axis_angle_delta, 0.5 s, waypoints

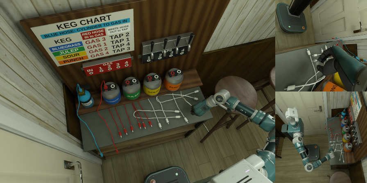R 473 -248 902, 46 5 -89, -50 84 -22, 10, tips 14 33 124, 23 58 125, 6 58 125, -10 43 56, -22 42 51. Base. Camera 188 232 2057, 41 -12 -91, -29 -96 0

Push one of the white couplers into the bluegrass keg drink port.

position: -0.6 -0.9 5.7; rotation: 0.71 -0.46 0.54 35.5; gripper: 0.0; thumb: 0.3 2.5 -1.0; index: -0.2 -1.5 -0.6; middle: 0.0 -1.3 -0.6; ring: 0.0 0.0 0.0; little: 0.0 0.0 0.0
base: 0.0 0.0 0.0
